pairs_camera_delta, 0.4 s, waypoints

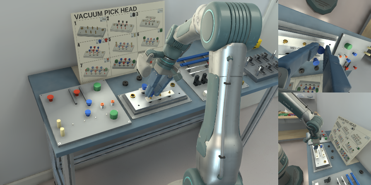R 40 1 1126, -40 77 50, -80 -2 -60, 19. Camera 824, 11 -73 -67

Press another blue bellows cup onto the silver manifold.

position x=-1 y=+7 z=+7 rotation rx=+0.1 ry=+0.0 rz=+0.0 grip=-10
